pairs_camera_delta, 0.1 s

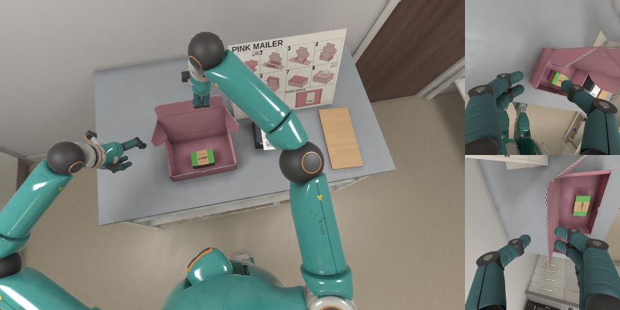R -100 -179 747, -21 10 97, 18 98 -6, 36, tips 0 -27 146, 12 26 147, -12 26 146. L -301 -4 804, 27 -4 96, 75 -62 -24, 58, tips 0 38 145, 12 -37 147, -12 -37 146. Base. Camera 1852, 1 -31 -95

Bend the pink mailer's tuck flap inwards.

R: position x=+0 y=+1 z=+3 rotation rx=+0.1 ry=+0.1 rz=-0.2 grip=-2 thumb thumb_x=+0 thumb_y=+1 thumb_z=+0 index index_x=+0 index_y=+0 index_z=+0 middle middle_x=+0 middle_y=-1 middle_z=+0 | L: position x=+0 y=+0 z=+0 grip=-1 thumb thumb_x=+0 thumb_y=+0 thumb_z=+0 index index_x=+0 index_y=+0 index_z=+0 middle middle_x=+0 middle_y=+0 middle_z=+0 | base forward=+0 left=+0 turn_left=+0.0
